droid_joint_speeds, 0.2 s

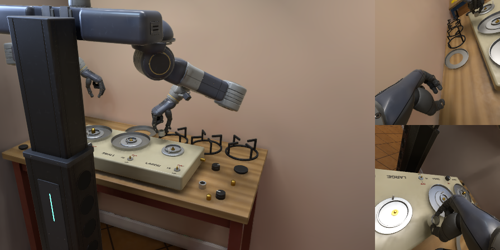R joints 44 64 -95 90 100 -81 -86, 367 -99 135, 1 -1 -100, -64 77 -1, 12, tips 15 28 124, 15 66 125, 7 45 63, -10 43 56, -22 42 51. L joints 63 80 -94 58 119 -67 -74, 544 377 185, 0 0 -100, -50 87 0, 21, tips 15 -29 124, 24 -65 126, 6 -64 126, -10 -40 66, -22 -39 59. Torso joints 667. Base. Camera -706 -613 637, 87 32 -37, 36 -93 3

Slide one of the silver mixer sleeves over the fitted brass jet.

[-0.59, -0.02, 0.08, 0.05, -0.08, 0.27, 0.56, 1.00, 0.000, 0.000, 0.000, 0.000, 0.000, 0.000, 0.000, 0.000, 0.000, 0.000, 0.000, 0.000, 0.000, 0.000, 0.000, 0.00, 0.01, 0.00, 0.01, 0.00, 0.00, 0.01, 0.78, 0.000, 0.000, 0.000, 0.000, 0.000, 0.000, 0.000, 0.000, 0.000, 0.000, 0.000, 0.000, 0.000, 0.000, 0.000, -0.005, 0.000, 0.000, 0.00]
